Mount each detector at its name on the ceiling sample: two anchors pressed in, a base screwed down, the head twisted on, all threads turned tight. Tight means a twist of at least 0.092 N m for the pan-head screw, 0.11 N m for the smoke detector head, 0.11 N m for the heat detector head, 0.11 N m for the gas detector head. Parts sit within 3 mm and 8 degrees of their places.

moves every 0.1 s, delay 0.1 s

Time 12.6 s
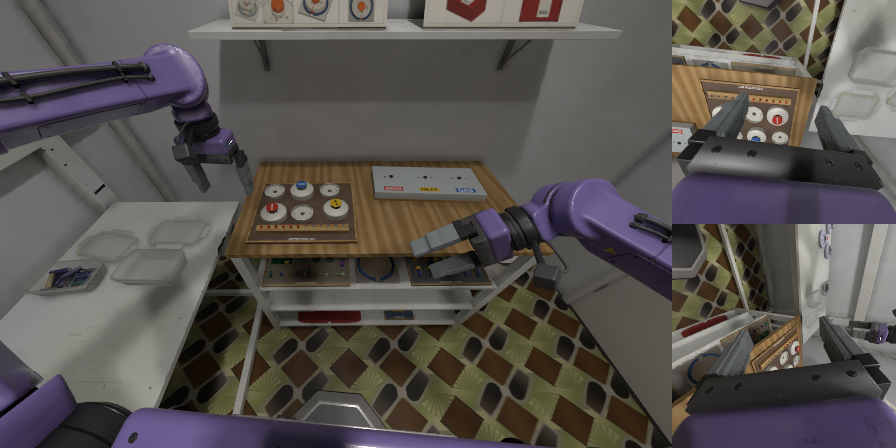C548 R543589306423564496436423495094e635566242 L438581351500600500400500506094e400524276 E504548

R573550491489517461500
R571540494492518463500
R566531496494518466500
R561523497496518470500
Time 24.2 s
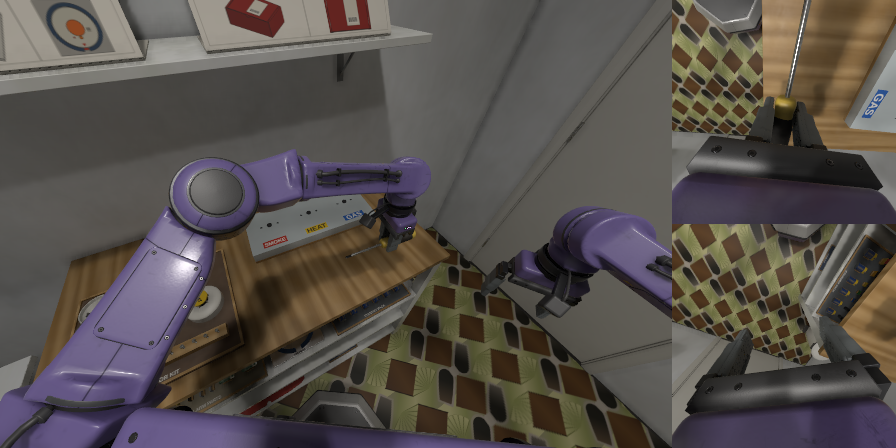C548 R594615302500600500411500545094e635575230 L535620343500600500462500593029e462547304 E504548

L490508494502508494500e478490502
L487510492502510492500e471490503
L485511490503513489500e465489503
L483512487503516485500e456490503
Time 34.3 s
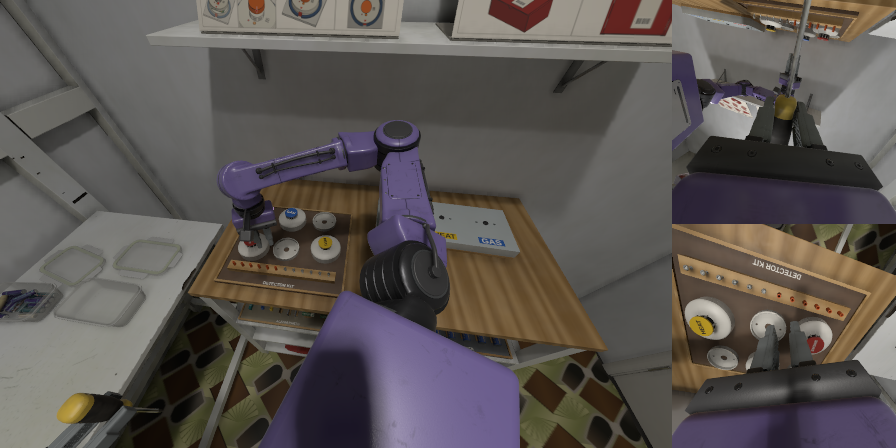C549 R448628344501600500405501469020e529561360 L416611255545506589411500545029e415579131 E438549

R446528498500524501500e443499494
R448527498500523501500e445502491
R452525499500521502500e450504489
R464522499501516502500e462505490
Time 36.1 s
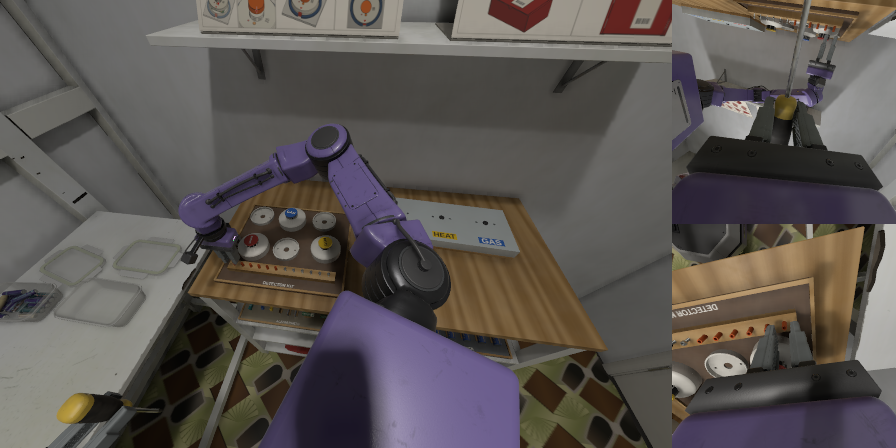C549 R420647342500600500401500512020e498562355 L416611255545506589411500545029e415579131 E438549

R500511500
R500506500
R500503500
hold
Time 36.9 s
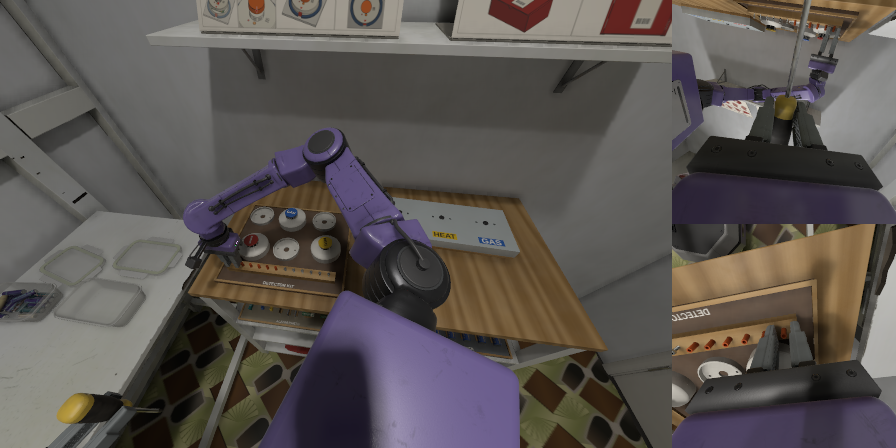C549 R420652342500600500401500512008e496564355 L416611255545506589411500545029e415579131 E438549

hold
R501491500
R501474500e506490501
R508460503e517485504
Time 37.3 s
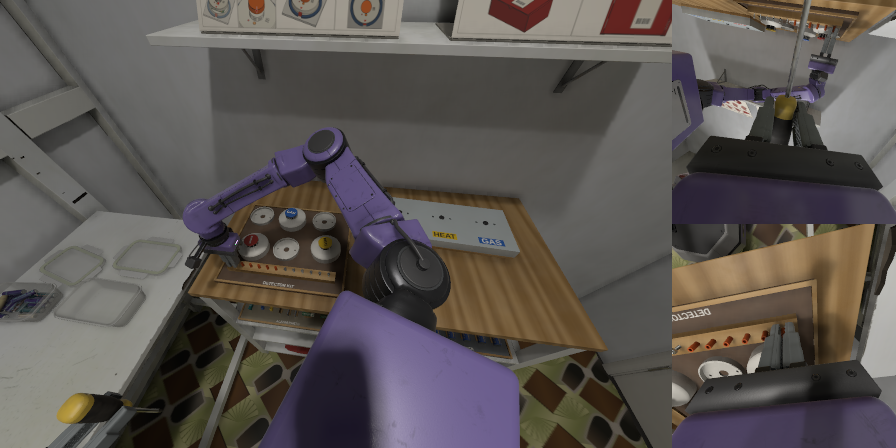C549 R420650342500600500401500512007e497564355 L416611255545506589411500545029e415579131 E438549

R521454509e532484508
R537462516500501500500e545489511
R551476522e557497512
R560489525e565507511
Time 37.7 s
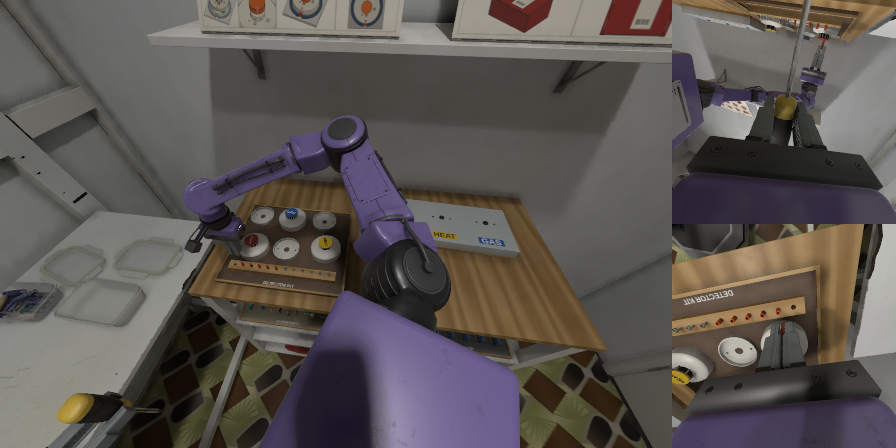C549 R428637345499600500401499512007e506559358 L416611255545506589411500545029e415579131 E438549

R564497527
R564499527
R564500527500501499500
R565501527
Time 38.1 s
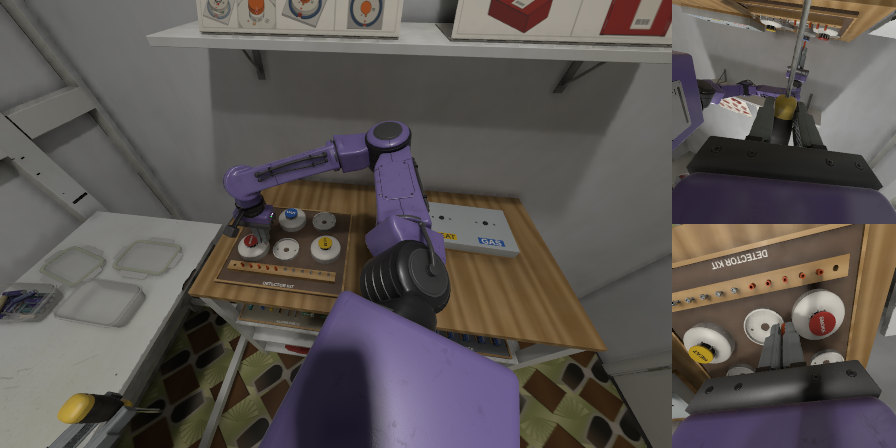C549 R448635354499600500401499512007e528562360 L416612255545506589411500545029e415579131 E438549

R565501527
R565501527
R565501528
R565501528
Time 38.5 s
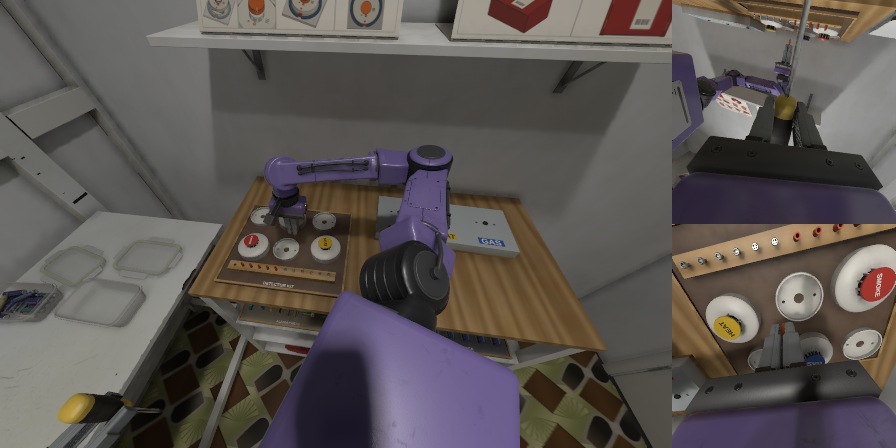C549 R469635363499600500401499513007e551573356 L416612255545506589411500545029e415579131 E438549

R565501527500501499500
R565501527
R565501527
R565501528
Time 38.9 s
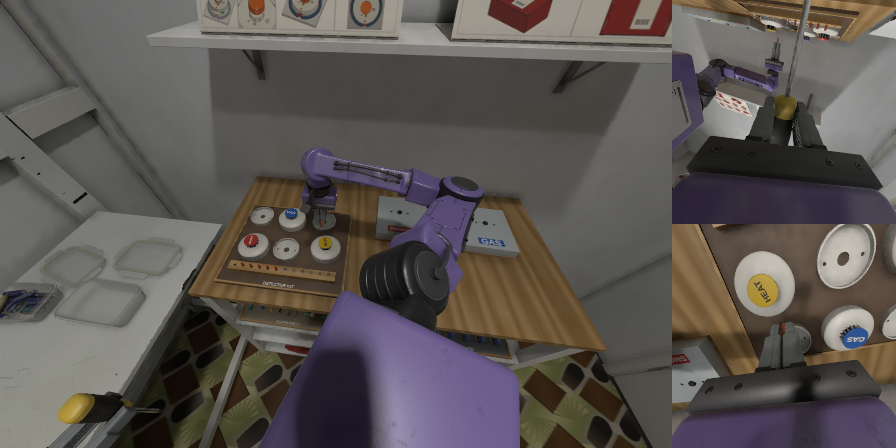C549 R490635373499600500401499514007e568585345 L416611255545506589411500545029e415579131 E438549

R565500528500501498500
R565500528
R565500528e518515472
R566501528e514516474
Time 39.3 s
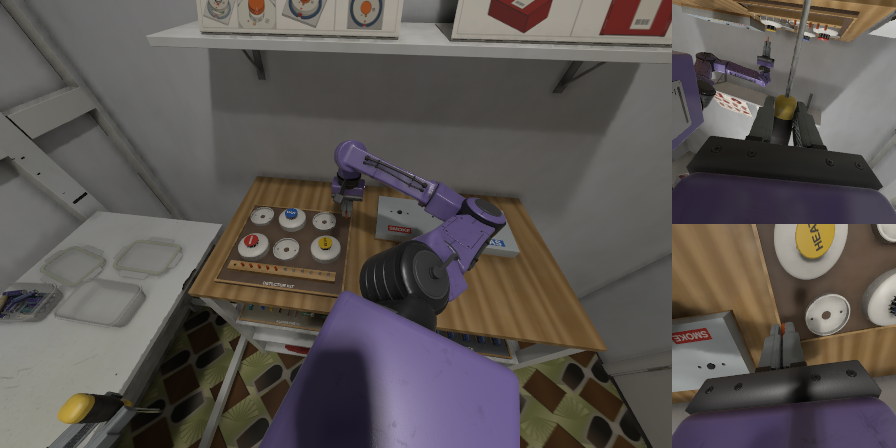C549 R511635382499600500401499515007e578592334 L416611255545506589411500545029e415579131 E438549

R566501528e511515477
R566501527e508512481
R565501527500501499500e505510486
R562503526e502510490
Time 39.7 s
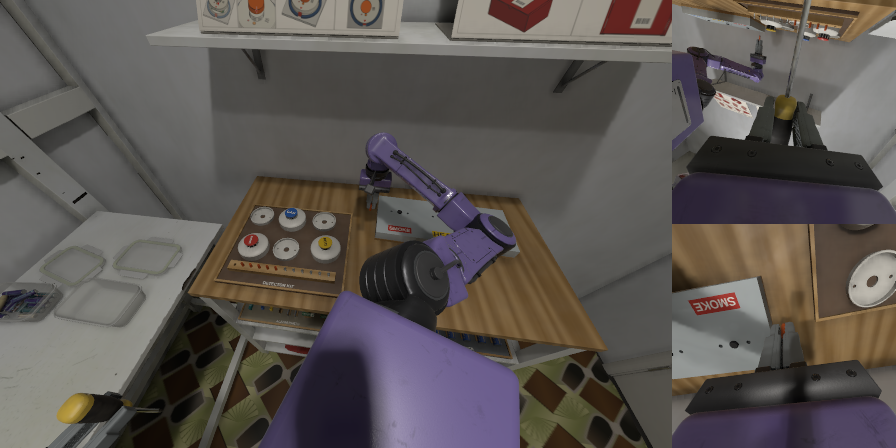C549 R533635392500600500401500515007e582597326 L416611255545506589411500545029e415579131 E438549

R555506524
R542511518
R525515511
R511515504
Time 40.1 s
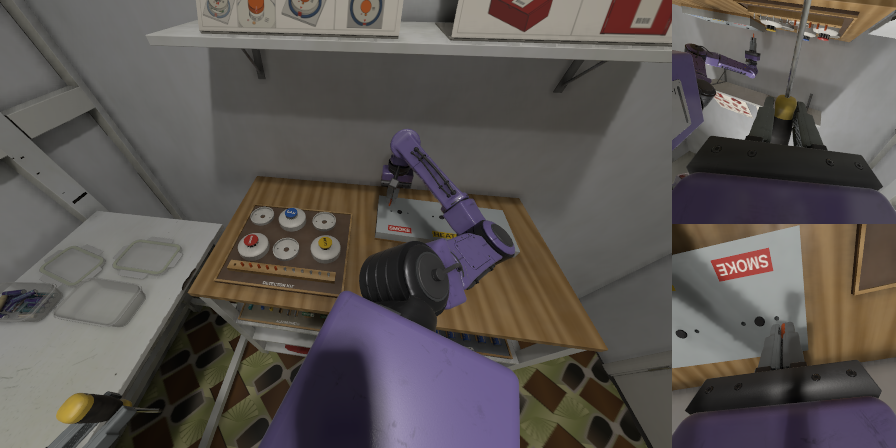C549 R549637399500600499401500516007e582600324 L416611255545506589411500545029e415579131 E438549

R503510501501500500500
hold
hold
hold
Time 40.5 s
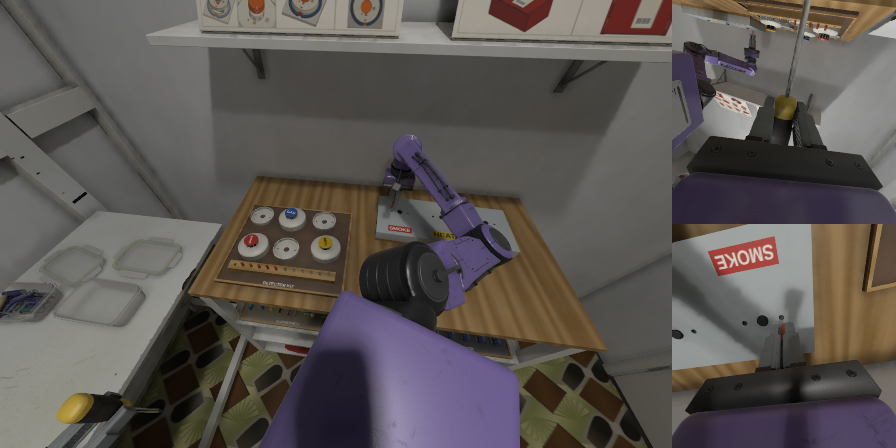C549 R551640400500600500401500516007e581602323 L416611255545506589411500545029e415579131 E438549

R501500496500501500500
R501500492
R501500492
hold
hold
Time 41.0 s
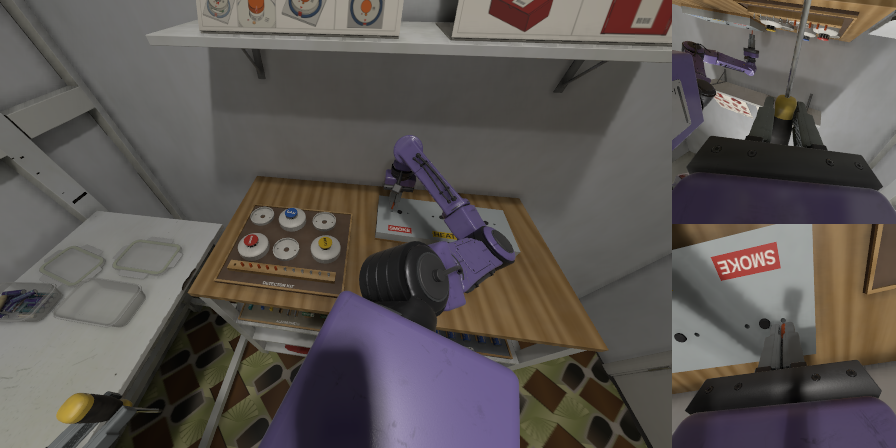C549 R551640398500600500401500516007e582602321 L416611255545506589411500545029e415579131 E438549

hold
R500500500
hold
R500501500
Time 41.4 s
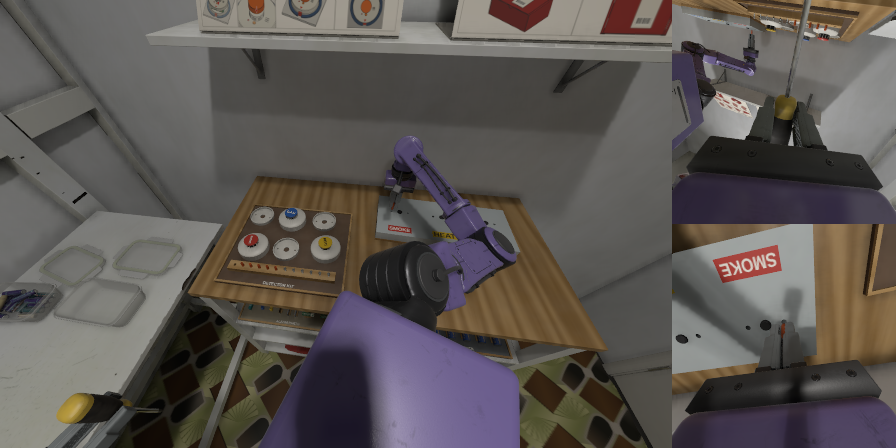C549 R551640398500600500401500516007e582602321 L416611255545506589411500545029e415579131 E438549

R500504500e497505500
R500507500
R501509500
R500508500
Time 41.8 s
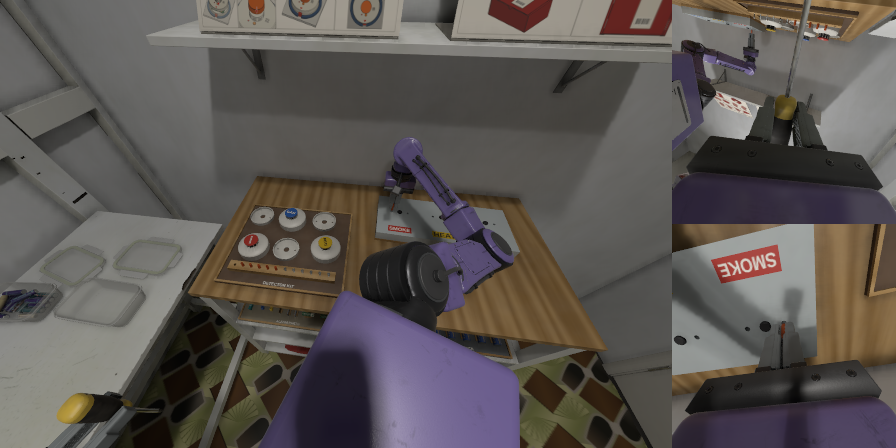C549 R551642398500600500401500516007e582603321 L416611255545506589411500545029e415579131 E438549

hold
R500502500
hold
hold
R500506500
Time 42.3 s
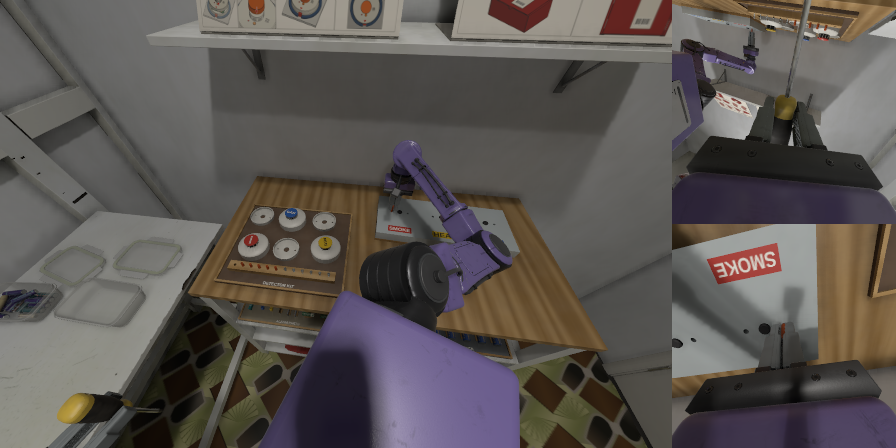C549 R551644398500600500401500516007e582604321 L416611255545506589411500545029e415579131 E438549

R500511500
R500512500
R500508500500501500510
R501504500500501500507
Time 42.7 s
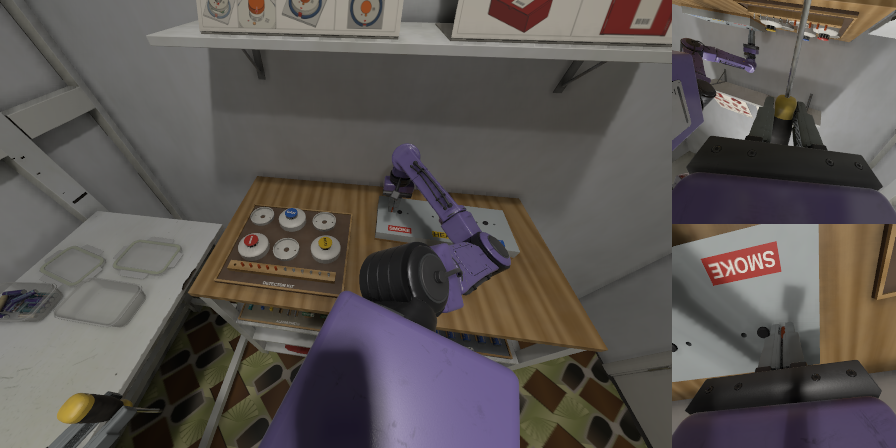C549 R551647398500600500401500516007e581605320 L416611255545506589411500545029e415579131 E438549

hold
hold
hold
R500499500500500500486
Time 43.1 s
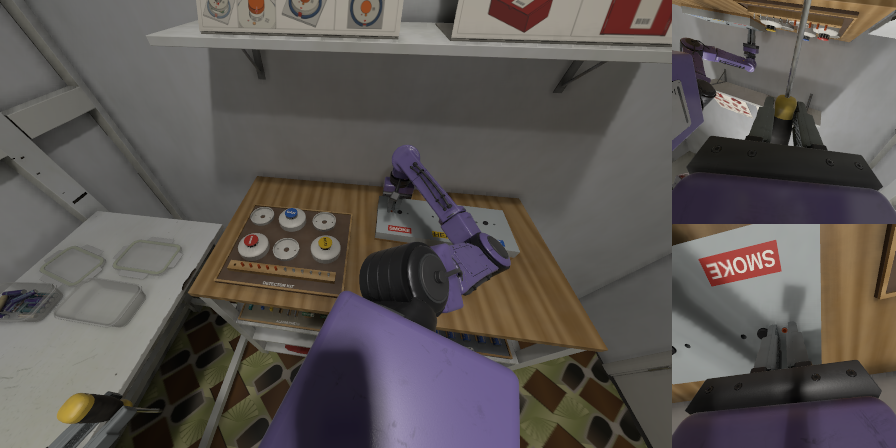C549 R552647398500600500401500517014e581606320 L416611255545506589411500545029e415579131 E438549

hold
hold
hold
R500502500
R500506500e497506499
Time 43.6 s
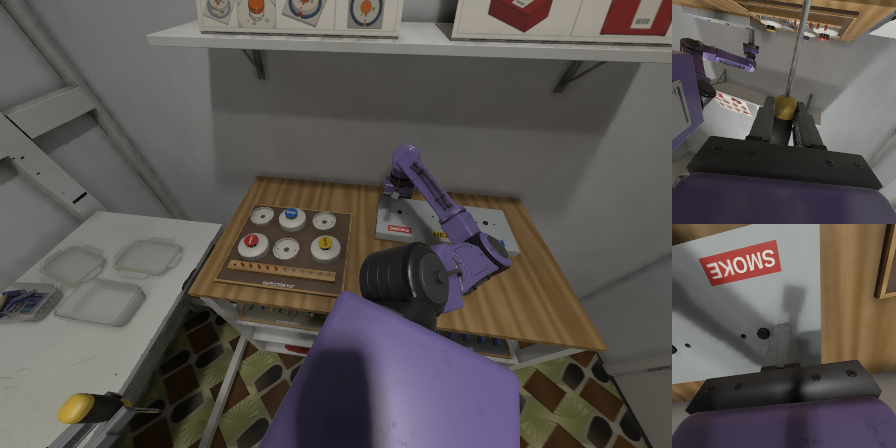C549 R552647398500600500401500517000e581605320 L416611255545506589411500545029e415579131 E438549

R499510499e497507498
R500512500e499504498
R500514500e500502498
Re501501498
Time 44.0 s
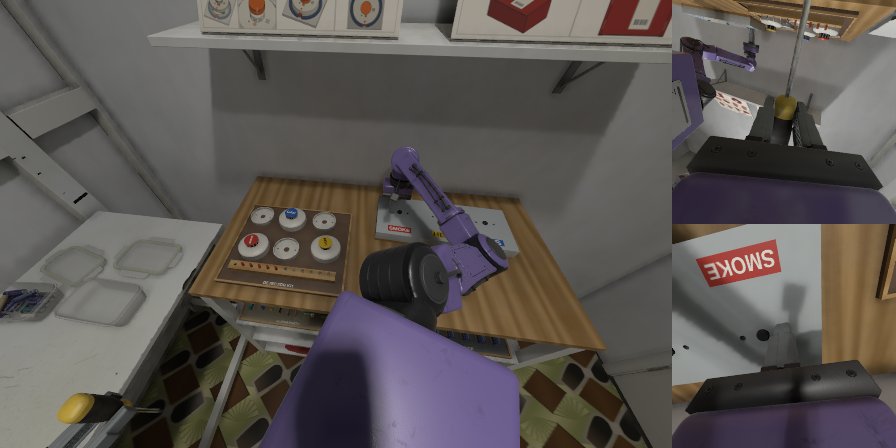C549 R552648399500600501401500517000e581607321 L416611255545506589411500545029e415579132 E438549

hold
R499514500
hold
hold
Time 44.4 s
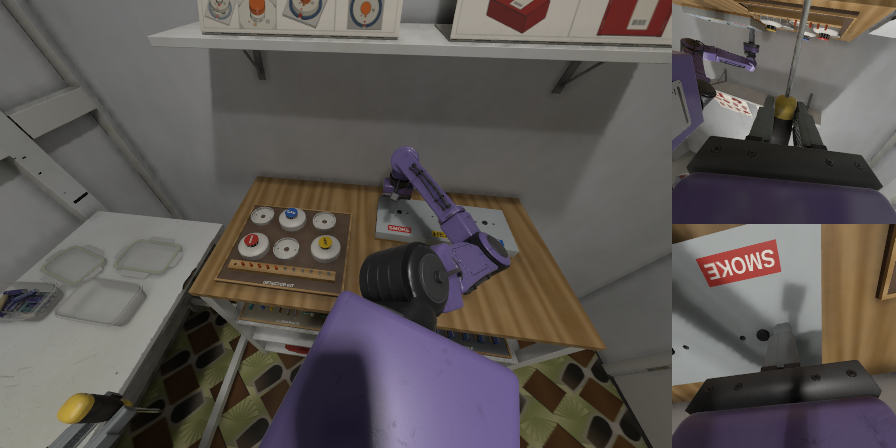C549 R552648399500600501401500517000e581606322 L416611256545505589411500545029e415579132 E438549

R499504500
R498494499
R490482496e505490501
R480471491500499500500e505486504
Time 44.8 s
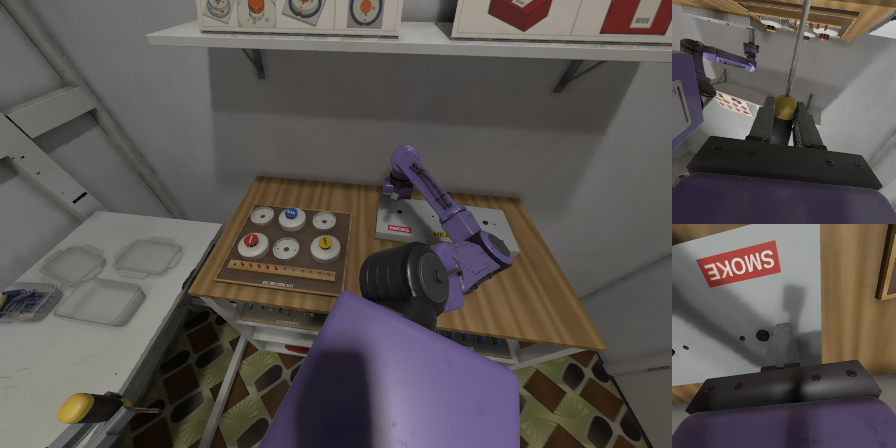C549 R551648397500600500402500517000e581604320 L416611255545506589411500545029e415579130 E438549

R463472482e504485505
R449481476500499500520e503486507
R438492472e500488510
R434498472500499500500e497488514
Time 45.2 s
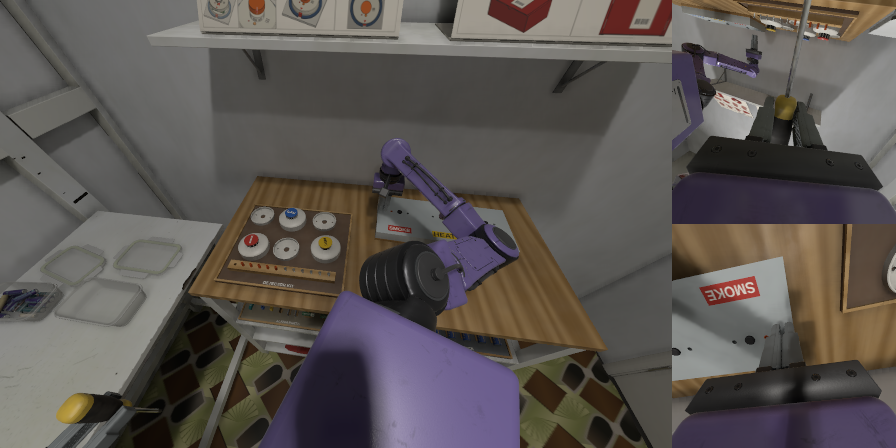C549 R539639392500600500401500516019e583600322 L416611255545506589411500545029e415579131 E438549

R433500471e493488519
R433500470e490488523
R433500469
R433500470499499501500
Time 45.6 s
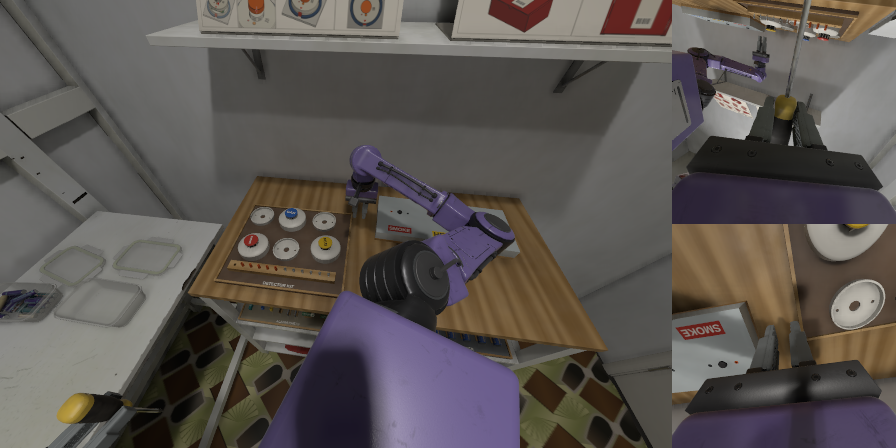C549 R517639382501600501401501516020e581596327 L416611255545506589411500545029e415579131 E438549

R433501470
R433501471
R433500470500499501500
R433499470
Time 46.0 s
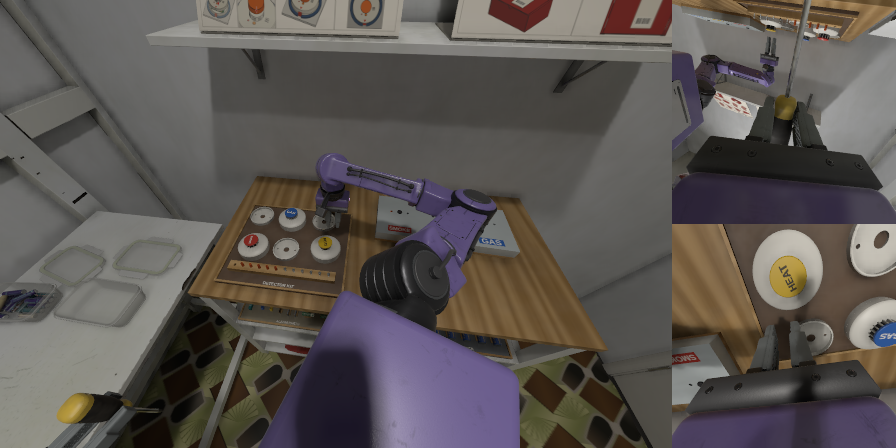C549 R495639372501600500401501515020e574589339 L416611255545506589411500545029e415579131 E438549

R433499470
R432500471
R432500471500499501500
R432500471
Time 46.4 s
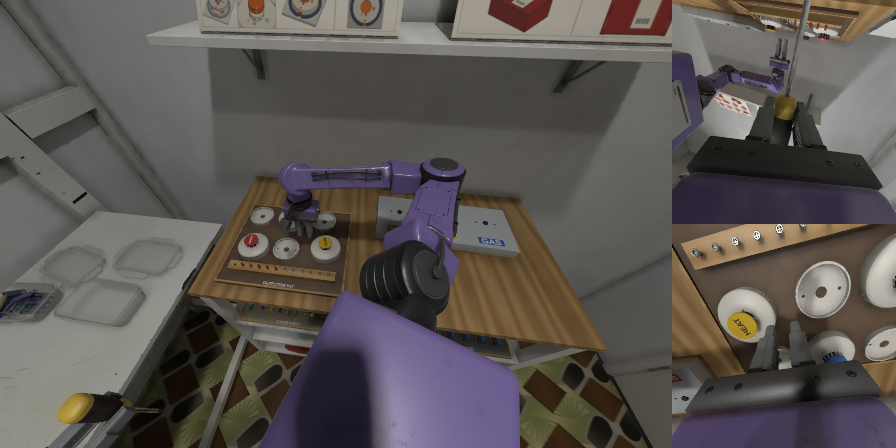C549 R473639362501600500401501514020e558578353 L416611255545506589411500545029e415579131 E438549

R433499471
R433500470
R432500471500499501500
R433500471
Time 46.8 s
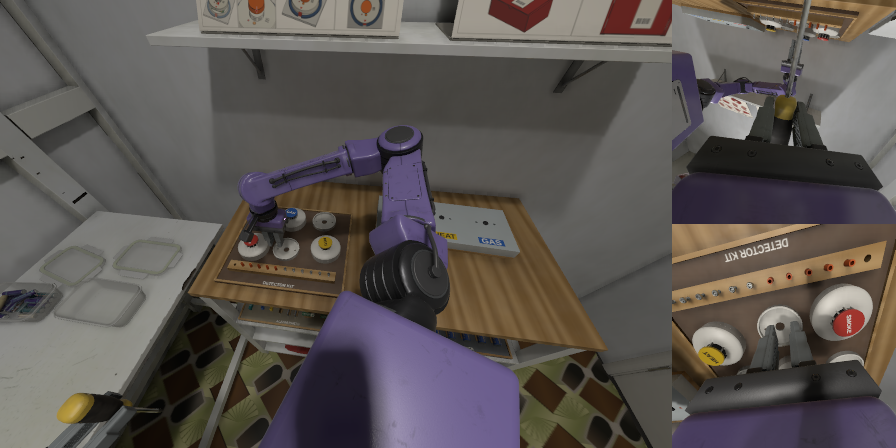C549 R451639352501600500401501513020e534564360 L416611255545506589411500545029e415579131 E438549

R437502473
R445505476
R461510483
R477513490
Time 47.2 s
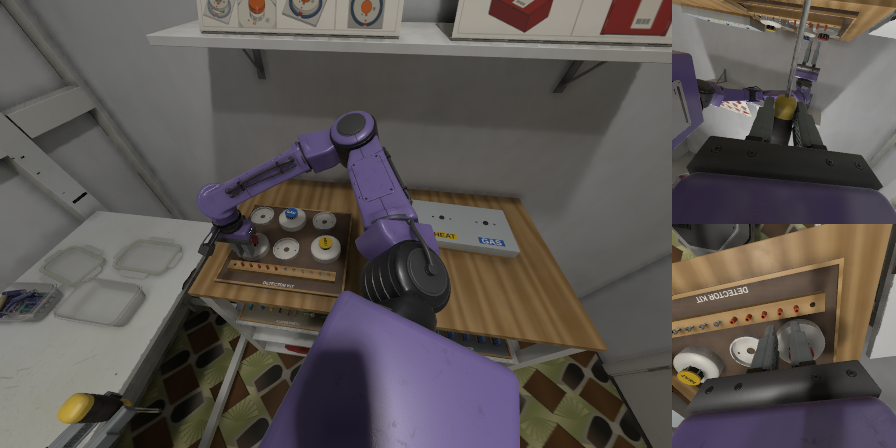C549 R431641343501600500401501513020e510557358 L416611255545506589411500545029e415579131 E438549

R490511496500499501500
hold
hold
hold
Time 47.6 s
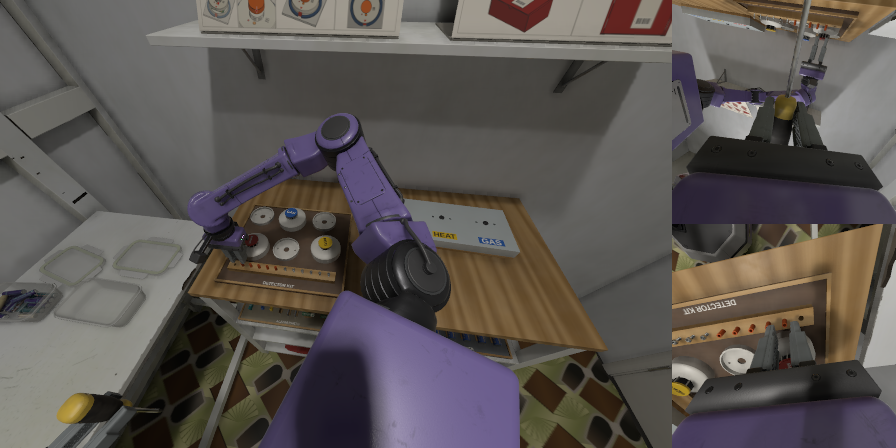C549 R427644341500600500401500512020e503557356 L416611255545506589411500545029e415579131 E438549

hold
R499509501
R500517501e497510501
R500521501
R500518500
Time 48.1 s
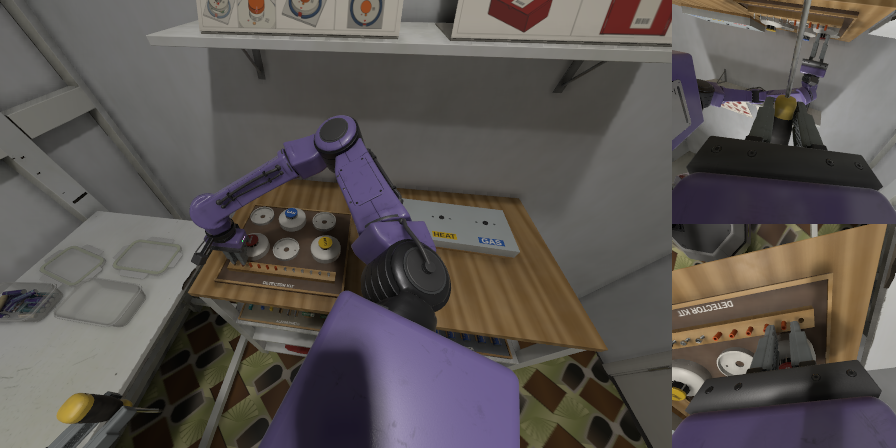C549 R427647341500600500401500512020e502558356 L416611255545506589411500545029e415579131 E438549

R500512500
R500507500
hold
hold
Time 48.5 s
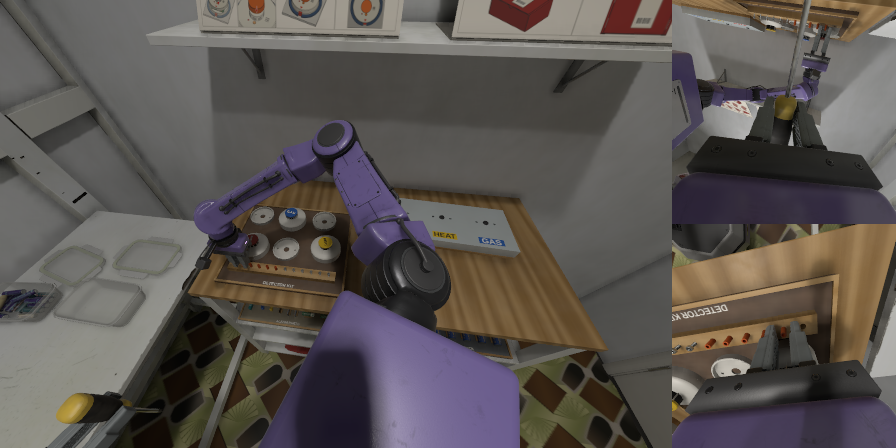C549 R427651341500600500401500512020e501561356 L416611255545506589411500545029e415579131 E438549

R500500500
R500500500500500500480
hold
hold
hold
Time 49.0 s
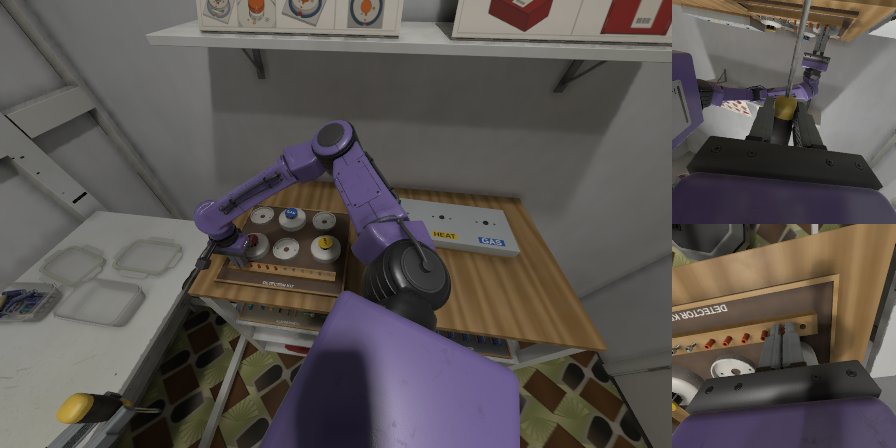C549 R427651341500600500401500512007e501561356 L416611255545506589411500545029e415579131 E438549

R500490500
R500473500
R509459503e520485503
R524455508e537487507
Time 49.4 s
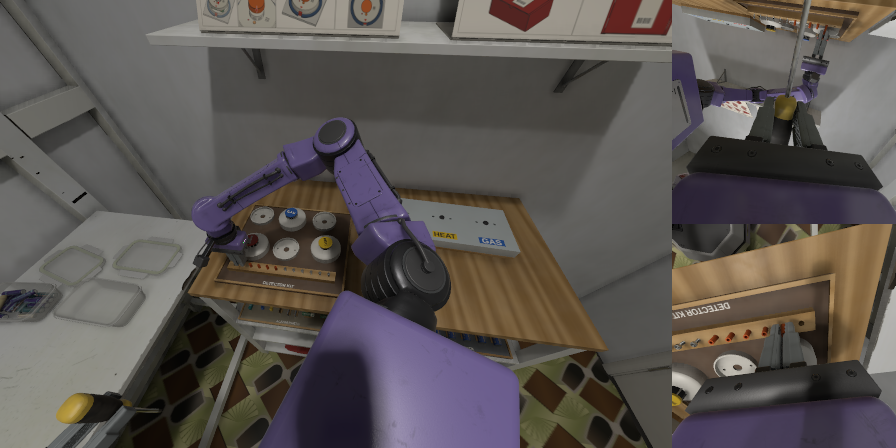C549 R427647341500600500401500512007e502559356 L416611255545506589411500545029e415579130 E438549

R542463515500501500500e554495510
R556477521e564504509
R564489525e571515506
R568497525e574525501
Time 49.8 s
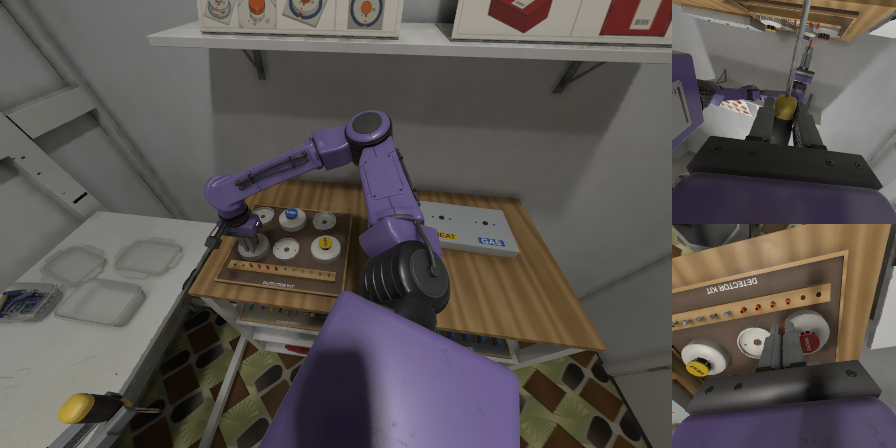C549 R440635347499600500401499513007e517557359 L416611255545506589411500545029e415579131 E438549

R568500524499501499500e576535495
R568501524
R568501524
R568501525
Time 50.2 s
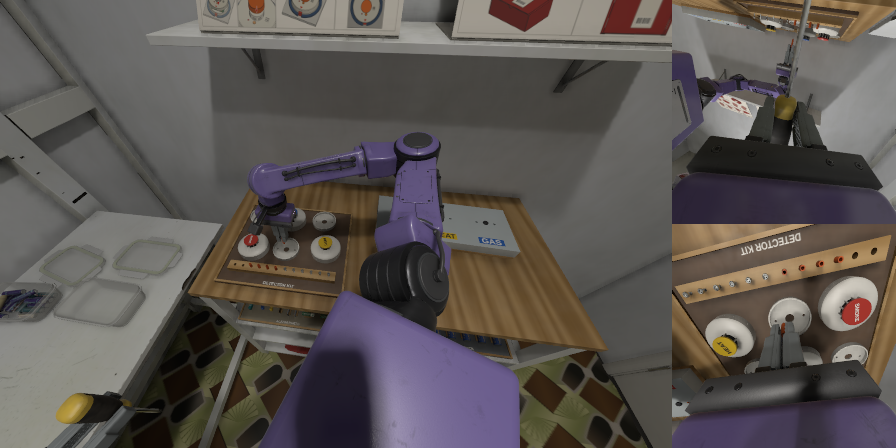C549 R462634355499600500401499513007e543567359 L416611255545506589411500545029e415579131 E438549

R569501525e562552463
R569501525501501498500e553546459
R569501526
R569501526
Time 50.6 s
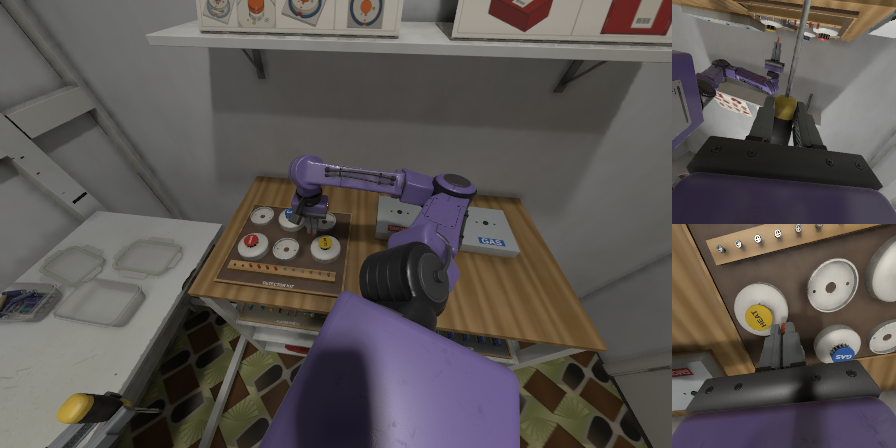C549 R484634363499600499401499514007e565585348 L416611255545506589411500545029e415579131 E438549

R569501526500501499500
R570501526500501499500
R570501525e523521458
R570501525e518519462
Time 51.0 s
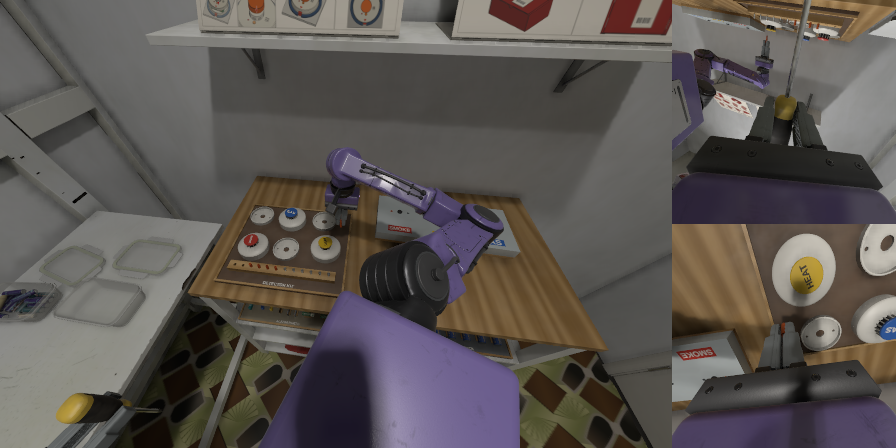C549 R507634372499600500401499515007e578595333 L416611255545506589411500545029e415579131 E438549

R569501525
R569501526500501499500e514504473
R569500526e512499478
R569500526e513492481
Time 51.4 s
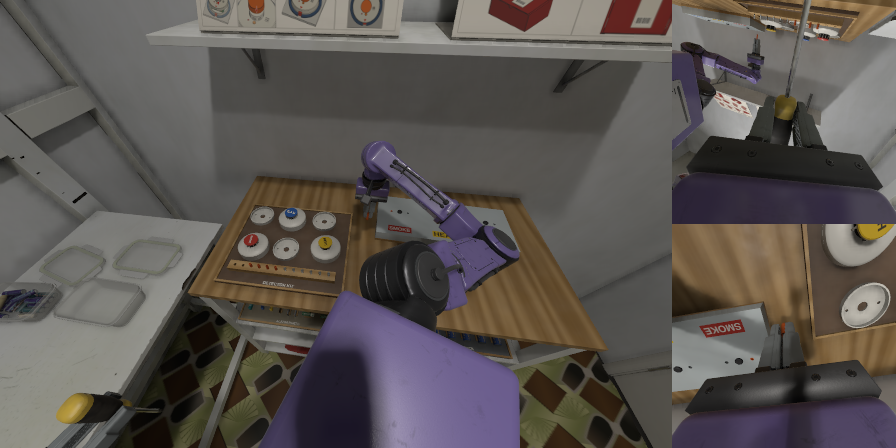C549 R529635381499600499401499515007e583601321 L416611255545506589411500545029e415579131 E438549

R569500525501501499500
R570501525
R566503524
R560506522500501499500e496509499
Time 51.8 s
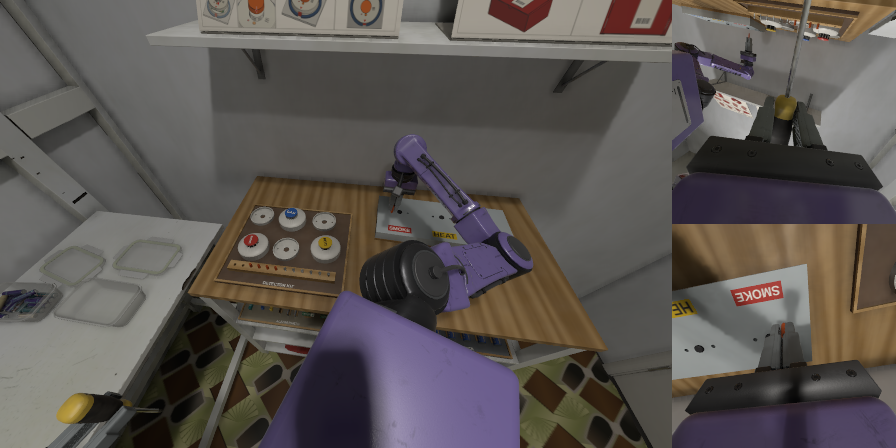C549 R552635390499600500401499516007e586599316 L416611255545506589411500545029e415579131 E438549

R546510517e494512501
R528515510
R513515504
R504510501
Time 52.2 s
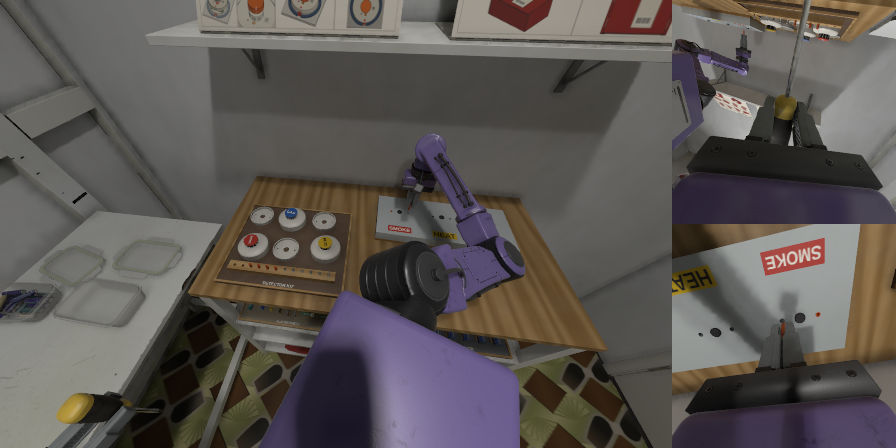C549 R566639395499600500401499517007e585603315 L416611255545506589411500545029e414579130 E438549

R501504500
R500501500
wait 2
R500502500
R500505499
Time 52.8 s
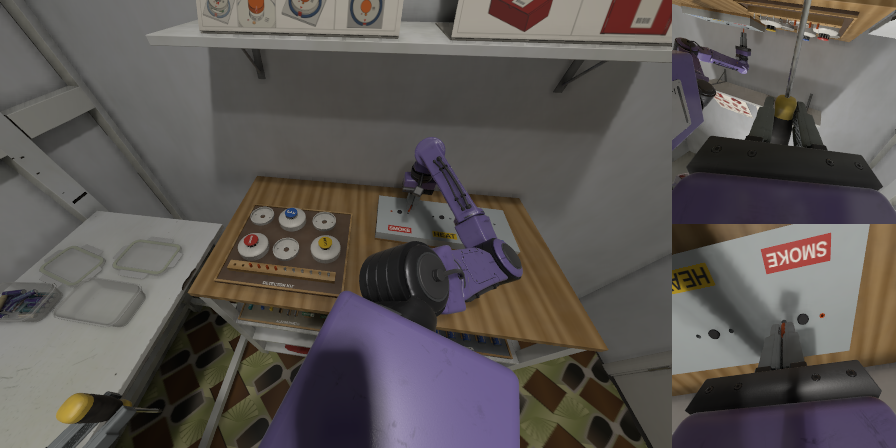C549 R566640395500600500401500517007e584604315 L416611255545506589411500545029e415579131 E438549

R500508499
R500509499
R500507500e501500498
hold
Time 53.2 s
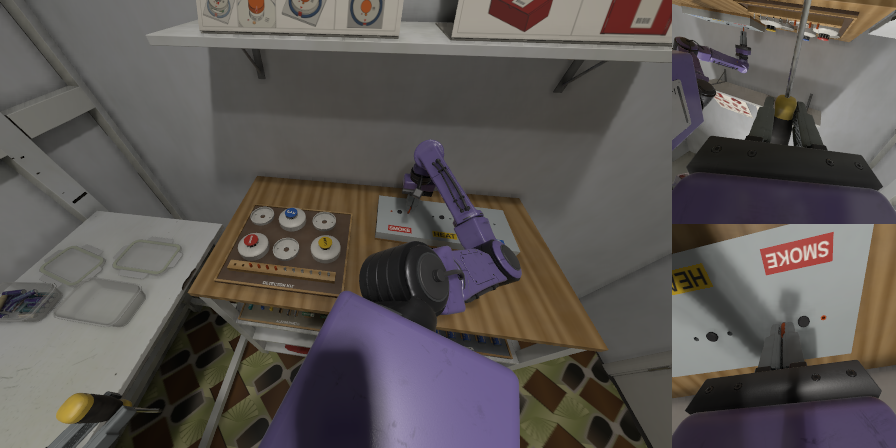C549 R566642395500600500401500517007e584605315 L416611255545506589411500545029e415579131 E438549

hold
hold
hold
R500505500
R500511500
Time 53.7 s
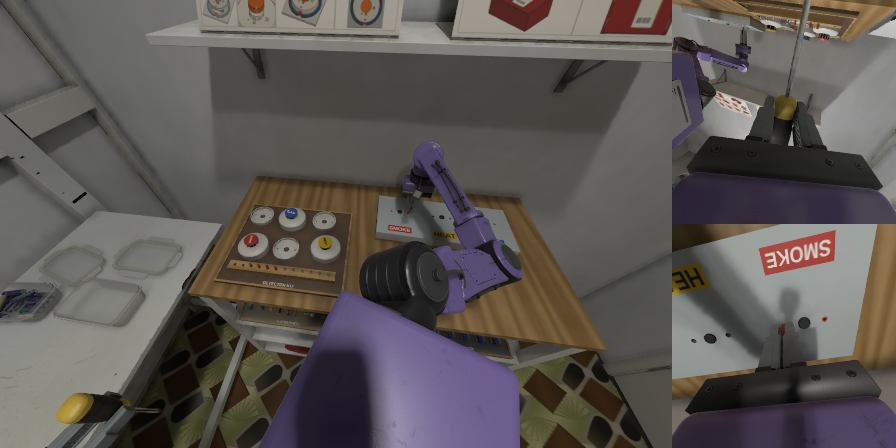C549 R566643395500600500401500517007e584605315 L416611255545506589411500545029e415579131 E438549

R500512500
R500508500500500500510
R500503500500500500507
hold
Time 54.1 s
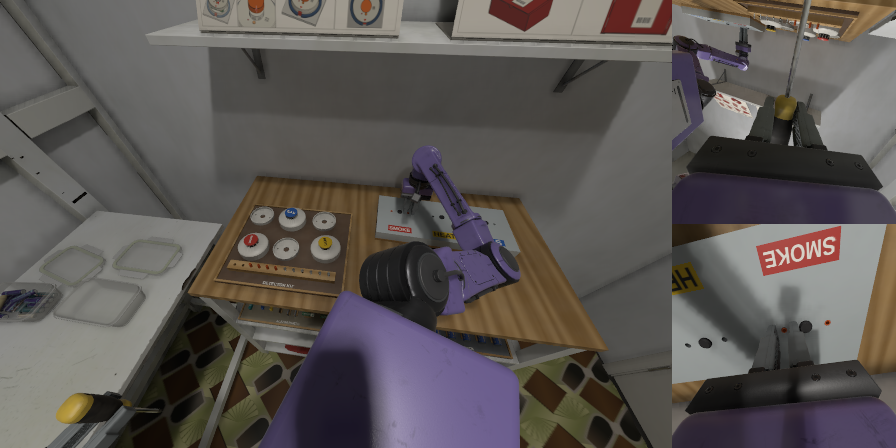C549 R566647395500600500401500517015e584606314 L416611255545506589411500545029e415579131 E438549

hold
R500500500500500500486
hold
hold
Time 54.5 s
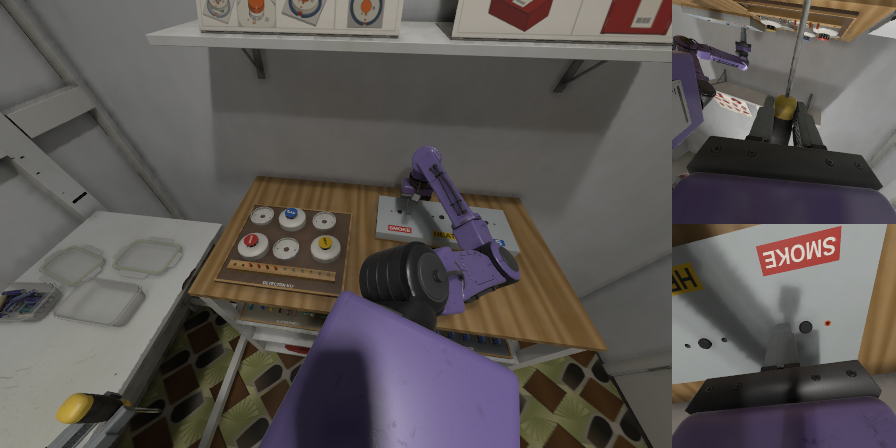C549 R566647395500600500401500517000e584606314 L416611255545506589411500545029e415579131 E438549

hold
R500502500
R500505500
R500509499e501499498
R500512499e502498497
R500514499e502497497
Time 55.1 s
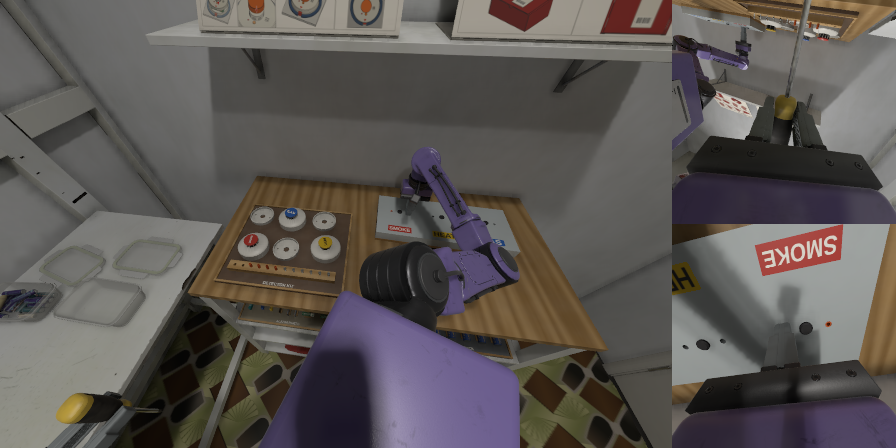C549 R566648395500600500401500517000e584606314 L416611255545506589411500545029e415579131 E438549

hold
hold
hold
R499513500
